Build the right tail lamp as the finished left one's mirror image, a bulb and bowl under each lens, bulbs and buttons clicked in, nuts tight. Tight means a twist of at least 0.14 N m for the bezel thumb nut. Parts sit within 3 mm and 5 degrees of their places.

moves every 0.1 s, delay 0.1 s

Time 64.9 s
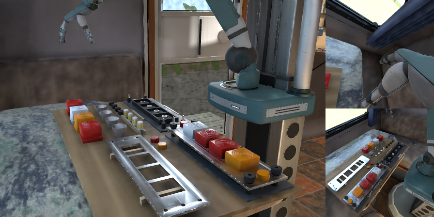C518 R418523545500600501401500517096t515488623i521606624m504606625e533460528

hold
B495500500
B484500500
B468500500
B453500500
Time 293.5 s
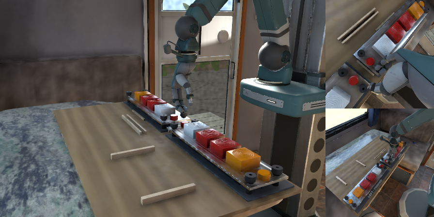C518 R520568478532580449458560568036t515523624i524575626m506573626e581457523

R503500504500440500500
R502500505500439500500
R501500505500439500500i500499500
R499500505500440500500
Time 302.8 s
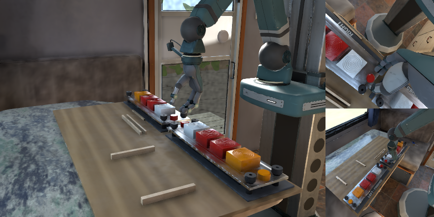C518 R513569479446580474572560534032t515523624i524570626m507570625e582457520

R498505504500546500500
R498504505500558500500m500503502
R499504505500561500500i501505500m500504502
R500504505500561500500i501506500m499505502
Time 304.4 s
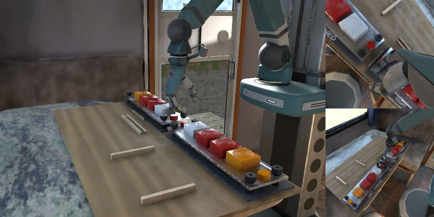C518 R522570484555580523426559469030t515524624i523568625m506568625e576459520

R502505495500561499500i502511501
R500505495500561499500
R499505494500561499500m501511503
R497506495500561498500i502511502
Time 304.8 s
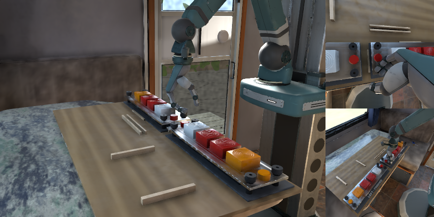C518 R522570480553580473428560535031t515524624i524569625m506569625e579458522

R496506495500561499500
R496506496500561499500m501512503
R495506497500560499500
R495506498500561499500
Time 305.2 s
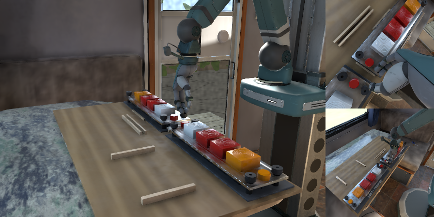C518 R519570477514580441480560577031t515524624i524569625m507570625e581457522

R494506499500561499500i502512501
R495506501500561499500
R495506502500557500500m500511503
R497501502500537500500
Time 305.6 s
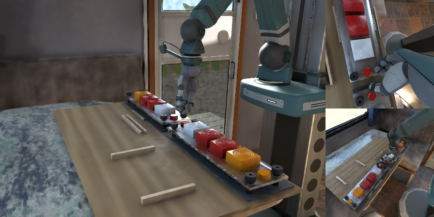C518 R516569477471580447538560570032t515524624i524570625m507570625e582457521

R500496501500511500500
R502496500500479500500
R504499499500455500500i501506501m500506501
R504501499500443500500i500502500m500502500
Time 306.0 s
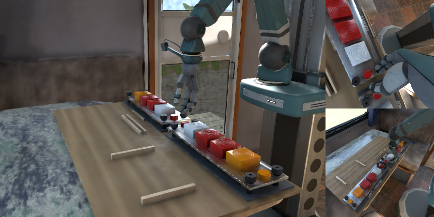C518 R515568478465580451546560565039t515524624i525578626m507578628e583456522

R504501499500440500500i499500500m500500499
R505501499500439500500i499498500m500498499
R505501500500438500500i499497500m500497499
R504501501500439500500i500496500m500494499
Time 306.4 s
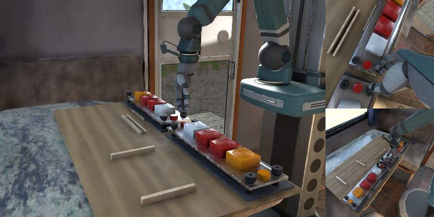C518 R519568477514580442482560578039t515523624i524577626m506577627e582456523

R504500502500440501500i500496500m500494499
R504500504500440501500i500495499
R503500505500440500500
R501500505500440500500
